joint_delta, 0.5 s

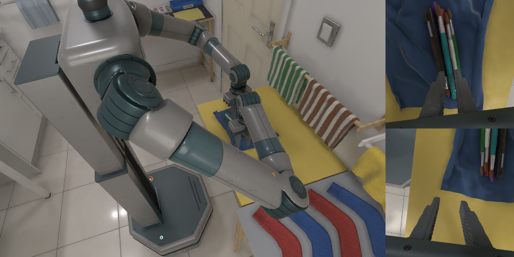R joints 48 31 -80 118 53 -95 -10, 437 -104 837, 0 0 -100, 100 4 0, 39. L joints 57 27 -89 106 57 -85 1, 492 85 815, 0 1 -100, -98 -19 0, 17. Torso joints 827. Base. Camera 132 -585 1641, 12 63 -77, 95 -30 -9

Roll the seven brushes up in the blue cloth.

R489493493494484506508497 L508582489599502500476508 T499 B500500500
